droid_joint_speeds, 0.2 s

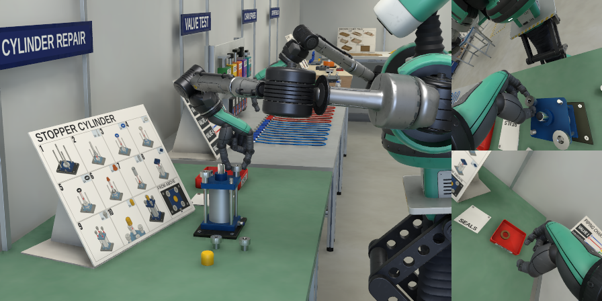R joints 47 74 -18 128 69 -89 42, 444 -291 231, 0 0 -100, 100 -1 0, 22, tips 15 22 124, 15 73 126, 7 44 74, -10 40 66, -21 39 59. L joints 103 25 -98 72 133 -98 -105, 462 67 149, 1 0 -100, 90 44 1, 13, tips 16 -28 125, 15 -65 126, 7 -45 62, -10 -43 56, -22 -41 51. Torso joints 267. Base. Camera 178 1563 525, 20 -96 -22, -98 -20 0

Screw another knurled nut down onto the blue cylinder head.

[-0.01, 0.00, 0.00, 0.00, 0.00, 0.01, 0.00, 0.77, 0.000, 0.000, 0.000, 0.000, 0.000, 0.000, 0.000, 0.000, 0.000, 0.000, 0.000, 0.000, 0.000, 0.000, 0.000, 0.13, 0.81, -0.08, 0.93, 0.01, 1.39, 1.84, 0.84, -0.005, 0.012, 0.001, -0.001, -0.011, 0.001, 0.000, 0.000, 0.000, 0.000, 0.000, 0.000, 0.000, 0.000, 0.000, 0.001, 0.000, 0.000, 0.00]
